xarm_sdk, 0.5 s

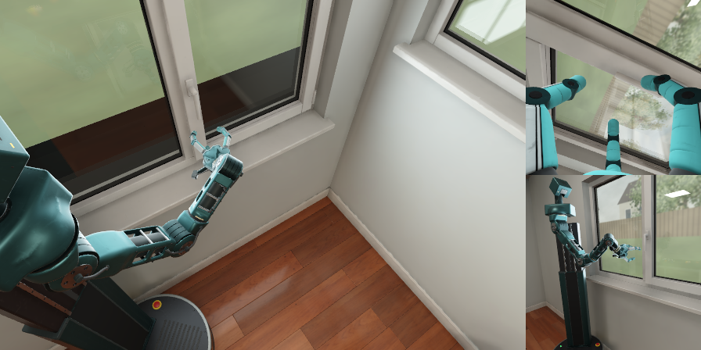R 190 563 1235, -56 82 -12, 4 17 99, 83, tips 0 -50 152, 43 25 152, -43 25 152. Camera 514 -181 2115, -9 58 -81, 98 20 3
arm.set_servo_cartesian([190.2, 563.4, 1235.2, 96.9, -7.0, -146.7])
arm.set_gripper_position(480)
arm.move_thumb(0.0, -49.9, 152.5)
arm.move_index(43.3, 25.0, 152.5)
arm.move_middle(-43.4, 25.0, 152.5)

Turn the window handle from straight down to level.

arm.set_servo_cartesian([150.2, 596.8, 1272.8, 103.4, 2.7, -134.3])
arm.set_gripper_position(483)
arm.move_thumb(0.0, -49.9, 152.4)
arm.move_index(43.9, 25.4, 152.0)
arm.move_middle(-43.9, 25.4, 152.0)
